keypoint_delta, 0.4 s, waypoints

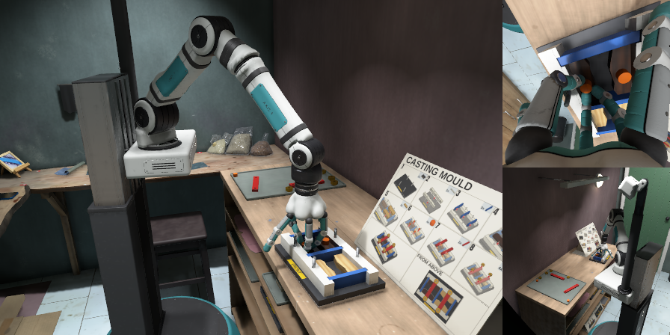R 129 525 879, 0 100 0, 60 0 -80, 17, tips 0 -17 147, 109 -35 133, 9 13 147, -9 13 147, -106 -35 135. Base. Camera 584, -1 33 94, 100 3 0

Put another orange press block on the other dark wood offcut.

R500501500503500496497500503t500501500i501500499m499499500r501499500l500500500 B500500500
